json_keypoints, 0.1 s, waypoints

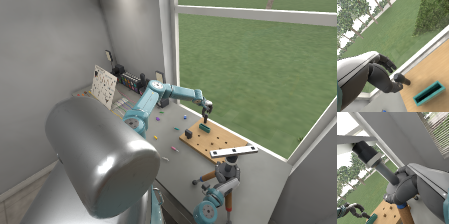R 421 228 233, 8 99 -9, 100 -9 -3, 35, tips 16 21 123, 25 74 124, 6 67 124. L 434 699 117, 0 0 -100, -71 -70 0, 44, tips 15 -17 125, 24 -76 125, 6 -76 125. Base. Camera 215 -142 863, -4 76 -65, 100 0 -6
{"right": {"points": [411.1, 109.2, 243.4, 393.8, 230.7, 233.6, 448.2, 226.0, 232.0], "thumb": [15.7, 21.0, 123.4], "index": [24.5, 74.1, 124.1], "middle": [6.5, 67.3, 123.8]}, "left": {"points": [433.6, 699.8, 236.9, 411.5, 676.9, 116.8, 456.9, 722.0, 117.0], "thumb": [15.0, -17.2, 124.5], "index": [24.2, -76.2, 125.5], "middle": [6.2, -76.1, 124.9]}, "base": [0.0, 0.0, 0.000]}

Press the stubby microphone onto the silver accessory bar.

{"right": {"points": [411.5, 108.3, 242.4, 401.7, 229.1, 231.9, 441.5, 225.6, 231.3], "thumb": [13.7, 34.0, 121.4], "index": [23.4, 66.4, 123.3], "middle": [6.0, 62.0, 121.9]}, "left": {"points": [433.5, 699.4, 225.2, 410.7, 677.4, 105.2, 456.0, 722.5, 105.3], "thumb": [15.6, -17.7, 124.5], "index": [24.3, -75.7, 125.4], "middle": [6.2, -75.7, 124.9]}, "base": [0.5, -0.3, 0.000]}
